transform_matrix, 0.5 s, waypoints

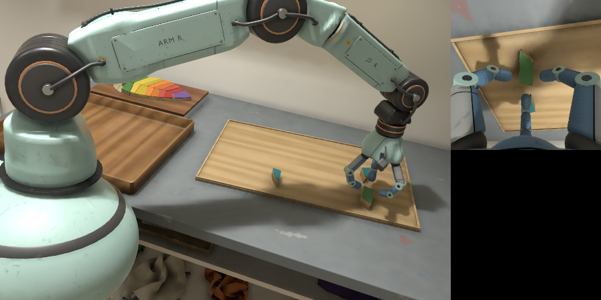R 372 -542 40, 0 0 -100, 50 87 0, 49, tips 0 -33 133, 28 16 133, -28 16 133. Base. Camera -535 -459 600, 82 26 -51, 35 -93 10
matrix: -0.866 0.501 -0.002 0.372 0.501 0.866 0.000 -0.542 0.002 -0.001 -1.000 0.040; gripper: 0.049; thumb: 0.000 -0.033 0.133; index: 0.028 0.016 0.133; middle: -0.028 0.016 0.133
base: 0.000 0.000 0.000

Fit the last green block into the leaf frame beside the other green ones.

matrix: -0.865 0.501 -0.002 0.372 0.501 0.865 -0.001 -0.542 0.001 -0.002 -1.000 0.025; gripper: 0.040; thumb: 0.000 -0.028 0.132; index: 0.023 0.013 0.133; middle: -0.023 0.013 0.132
